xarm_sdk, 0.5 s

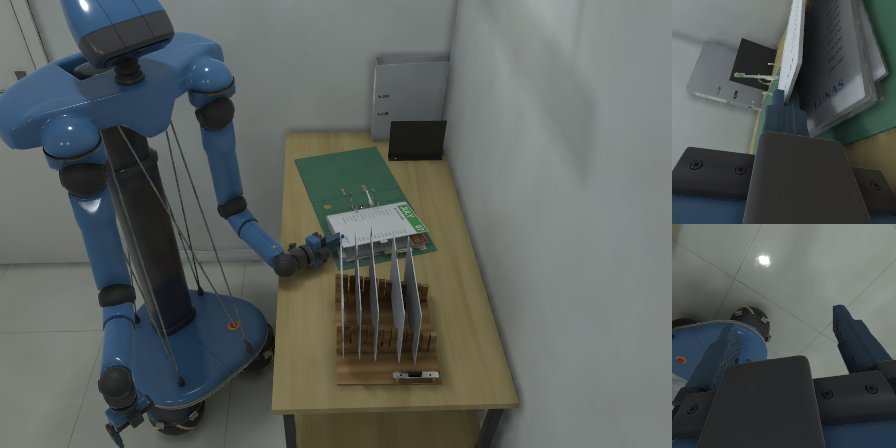R 459 -443 713, 0 0 -100, 0 -100 0, 94. L 442 380 834, 12 99 -7, 16 -9 -98, 2. Base. Camera 1364 -660 2155, -50 55 -67, 74 67 1
right.set_servo_cartesian([459.3, -443.0, 713.2, 180.0, 0.0, 0.0])
right.set_gripper_position(850)
left.set_servo_cartesian([442.2, 379.6, 833.7, -94.0, -9.9, -6.3])
left.set_gripper_position(18)
base.move(0.0, 0.0, 0.0)

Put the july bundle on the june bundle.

left.set_servo_cartesian([442.0, 380.1, 833.3, -94.6, -11.1, -6.2])
left.set_gripper_position(117)
base.move(0.1, 0.0, 0.0)
